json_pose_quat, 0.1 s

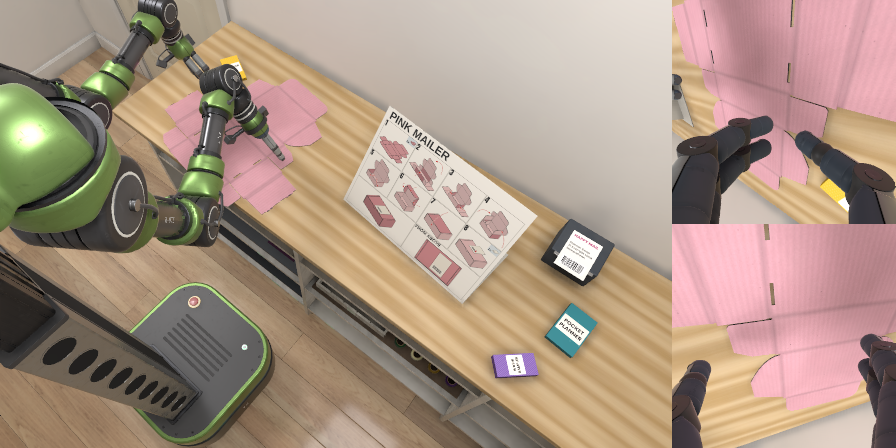R 553 30 97, 29 15 -95, 11 98 19, 126, tips 0 -75 146, 12 74 147, -12 74 147. L 598 300 96, 5 -60 -79, 17 79 -59, 19, tips 0 19 145, 12 -18 147, -12 -18 147. Base. Camera 57 -640 1117, 36 30 -88, 64 -77 0
{"right": {"position": [0.553, 0.030, 0.097], "rotation": [0.140, 0.066, 0.984, 0.088], "gripper": 0.126, "thumb": [0.000, -0.075, 0.146], "index": [0.012, 0.074, 0.147], "middle": [-0.012, 0.074, 0.147]}, "left": {"position": [0.598, 0.300, 0.096], "rotation": [0.053, 0.074, 0.944, -0.316], "gripper": 0.019, "thumb": [0.000, 0.019, 0.145], "index": [0.012, -0.018, 0.147], "middle": [-0.012, -0.018, 0.147]}, "base": [0.000, 0.000, 0.000]}

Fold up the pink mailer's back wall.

{"right": {"position": [0.547, 0.047, 0.097], "rotation": [0.135, 0.055, 0.985, 0.088]}, "left": {"position": [0.592, 0.311, 0.092], "rotation": [0.038, 0.097, 0.946, -0.306], "gripper": 0.020, "thumb": [0.000, 0.019, 0.146]}}
